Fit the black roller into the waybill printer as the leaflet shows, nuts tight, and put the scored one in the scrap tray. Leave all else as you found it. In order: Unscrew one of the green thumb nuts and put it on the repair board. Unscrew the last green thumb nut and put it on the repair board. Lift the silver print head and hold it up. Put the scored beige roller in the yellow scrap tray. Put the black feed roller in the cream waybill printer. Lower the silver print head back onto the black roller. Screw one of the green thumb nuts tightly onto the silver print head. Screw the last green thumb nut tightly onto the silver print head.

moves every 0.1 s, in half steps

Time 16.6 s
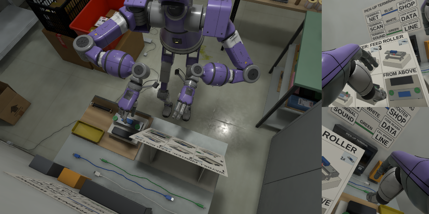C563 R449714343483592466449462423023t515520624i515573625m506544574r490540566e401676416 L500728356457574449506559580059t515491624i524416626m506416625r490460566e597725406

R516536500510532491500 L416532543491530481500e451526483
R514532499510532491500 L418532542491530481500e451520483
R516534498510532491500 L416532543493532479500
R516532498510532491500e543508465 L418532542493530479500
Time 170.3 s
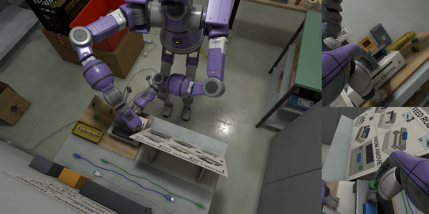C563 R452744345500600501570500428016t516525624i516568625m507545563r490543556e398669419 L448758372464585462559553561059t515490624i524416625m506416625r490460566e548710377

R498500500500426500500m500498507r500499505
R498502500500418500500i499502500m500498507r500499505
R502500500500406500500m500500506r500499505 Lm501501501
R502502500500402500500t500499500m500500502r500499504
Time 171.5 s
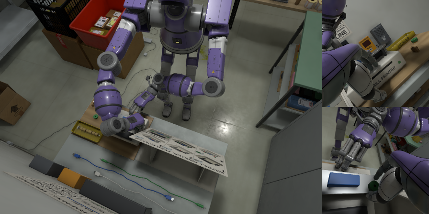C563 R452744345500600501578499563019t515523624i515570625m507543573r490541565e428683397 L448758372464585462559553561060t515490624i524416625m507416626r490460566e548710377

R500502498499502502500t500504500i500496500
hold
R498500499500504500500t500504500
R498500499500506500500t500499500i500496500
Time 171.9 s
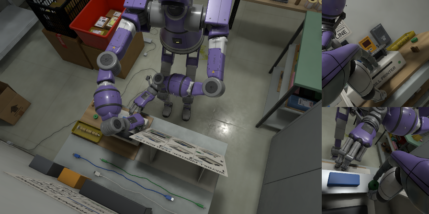C563 R452744345500600501579500561014t515526624i515567625m507543574r490541566e428683397 L448758372464585462559553561060t515490624i524416625m507415626r490460566e548710377

R500500498500514500500t500498500i500496500e483492506
R500500498500524500500i500499500 Lm499501499
R498500499498554500500t500505499i500498499r500500499
R498500499498588500500t501510498i501493498m500500497r500500497
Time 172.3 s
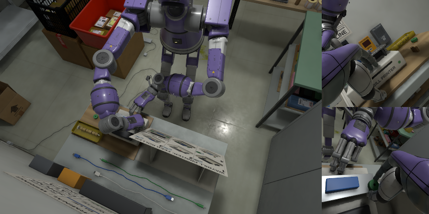C563 R452744344499600500590501543015t515525624i515566625m507543574r490541566e420682400 L448758372464585462559553561060t515490624i524416625m506415625r490460566e548711377

R496500501500608500500t501513497i501490497e398488580 Lm500502500
R498498500500612498500t501509498m500500497r500500497
R500498500498602499500m500500497r500500497e432472568
R498500500498594499500i502490497m500500497e452454550
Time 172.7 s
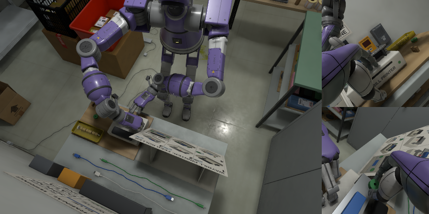C563 R452744345498600501594502467011t514529623i515566625m507543571r490541562e402679415 L448758372464585462559553561059t515490624i524416625m506416625r490460566e548710377

R498500499498584499500m500500497r500500497
R498498499500574498500m500500497r500501497
R498500500500562498500 Lm500501501
R500500502500558500500i501490498m500500497r500501497e499466504
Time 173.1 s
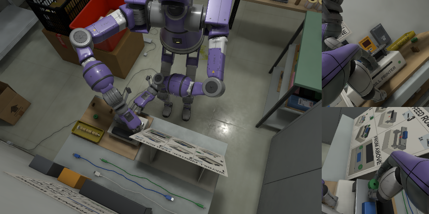C563 R452744345500600501562501422011t515529624i516565625m507543567r490541559e398668420 L448758372464585462559553561059t515490624i524416625m506416625r490460566e548710377

R500500502500560500500 Lm500500501
R500500500500566500500t502508498m500500497r500501498
R500500500500568500500
R500500500500576500500
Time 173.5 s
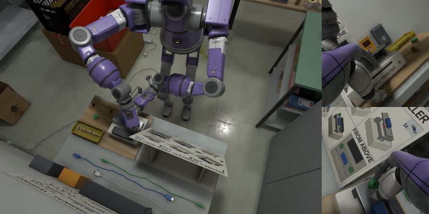C563 R452744345500600501521501402011t515529623i516566625m507543564r490542556e399667419 L448758372464585462559553561060t515490624i524416625m506416626r490460566e548710377

R500500500500592500500m500501499r500501499e525518467 Lm501501500
R500500500500604502500
R500500500500608502500e557514439
R500500500500614502500 Lm500501500
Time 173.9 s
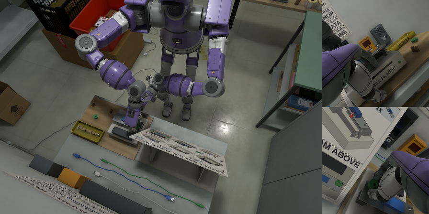C563 R452744345502600500450501414011t515529624i516565625m507544563r490543556e407671410 L448758372464585462559553561060t515490624i524416625m507415626r490460566e548711377

R500500500500612502500e577518436
R500500500502596501500
R500500502502556501500
R500500502502520501500t503511498i501492498m500501500
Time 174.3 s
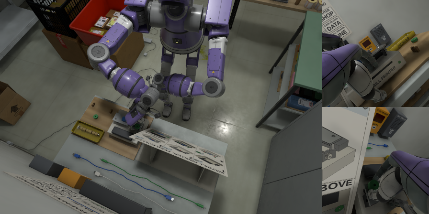C563 R452744344501600499408501462012t514528624i516564625m507544563r490543556e419675401 L448758372464585462559553561060t515490624i524416625m507415626r490460566e548711377

hold
hold
Lm500501499
hold
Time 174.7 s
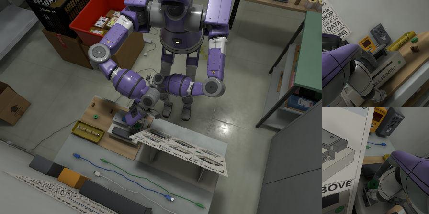C563 R452744345501600500407500463012t515528624i516565625m507545563r490543556e420675400 L448758372464585462559553561060t515490624i524416625m506415625r490460566e548711377

R500500502
hold
Lm500502500
hold
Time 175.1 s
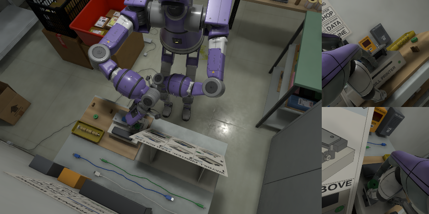C563 R452744345501600500407500463012t516529624i516565625m507545563r490543556e420675400 L448758372464585462559552561060t515490624i524416625m506415625r490460566e548711377

hold
R500500500500490500500t501506498i500494498
R500500500500476500500t500501500i500499500 Lm500502501
R500500500500446500500t500499500i500501500
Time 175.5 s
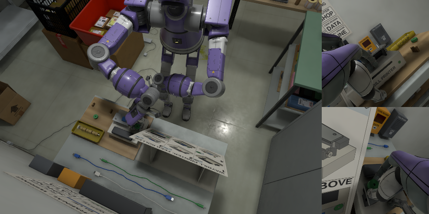C563 R452744345500600500411500455012t516528624i515566625m507545563r490543556e418674401 L448758372464585462559553561060t515490624i524416625m506416625r490460566e548711377

R500500500500418500500t500498500i501501500e446478540
R500500500500404500500t499498500i500502500
R500500500500400498500t499497500i500502500e436482558
R500500500500400498500i500502500
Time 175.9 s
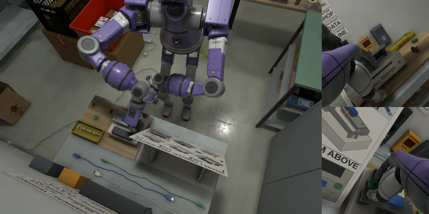C563 R452744345500600501457501410016t516526624i516568626m507545563r490543556e406671411 L448758372464585462559553561060t515490624i524416625m506416626r490460566e548711377

R498498500500402498500m500500501r500499501
R498500500500406498500i500501500m500499505r500498505e465482543
R500500500500416498500t499499500m500498507r500497506e488468519
R500498500500424498500m499498507r500498506
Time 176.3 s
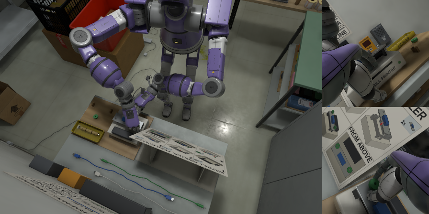C563 R452744345499600501525501403018t516524624i516570626m507544567r490541560e399666419 L448758372464585462559553561059t515490624i524416625m506416626r490460566e548711377

R500498498500436498500m499499505r500499504
R497500497500444498500m500500504r500500504e498510500
R499498496500446500500i499500500e493544504 Lm499501499
R500500498500438500500e493576504
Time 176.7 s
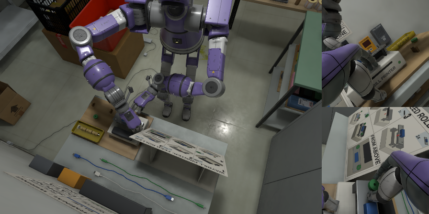C563 R452744345499600501564501423018t515524624i516570626m507543573r490540565e398668420 L448758372464585462559553561060t515490624i524416625m506415626r490460566e548711377

R500500500500430498500m500500501r500500501e503580497
R498502500500422498500
R500500500500412500500 Lm500501500
R502502500500402500500 Lm501501500
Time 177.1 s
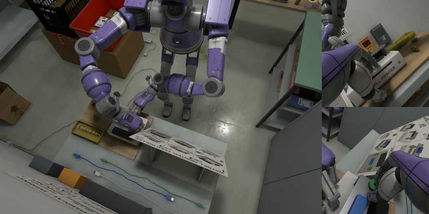C563 R452744345500600501596500471018t515524624i515570626m507543574r490540566e402682415 L448758372464585462559553561060t515490624i524416625m505416625r490460566e548710377

R502500500500400500500
R500502500499400502500e585502426
R500502500499400502500 Lm501501501
R500498498500414502500
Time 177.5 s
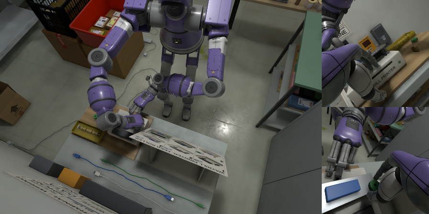C563 R452744345501600500590499544018t515524624i515570626m507543574r490540566e420684401 L448758372464585462559553561060t515490624i524416625m506416625r490460566e548711377

R500498498501450504500e563490464 Lm500501501
hold
hold
R500500500500500502500
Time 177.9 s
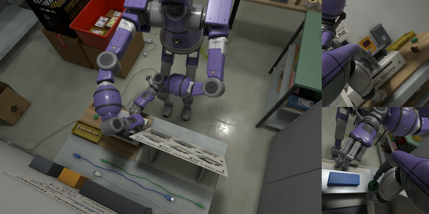C563 R452744345500600500578500562018t515524624i515570626m507543574r490540566e428683397 L448758372464585462559553561060t515490624i524416625m506415626r490460566e548711377

Rt500504500i500495500 Lm500501500
R500500498t500505500i500494500
R498500499500502500500i500494500
R500500498500504500500t500499500i501494500
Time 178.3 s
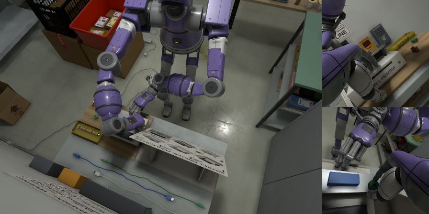C563 R452744345500600500579500562013t515527624i515566626m507543574r490540566e428683397 L448758372464585462559553561060t515490624i524416625m506415626r490460566e548711377

R500502500500508500500t500502500i501495499
R500502500500518500500t500507498i501492497m500501498r500500498
R498500499498536500500t501513497i501489496m500500497r500500497
R498500499498568500500m500500497 Lm500502499
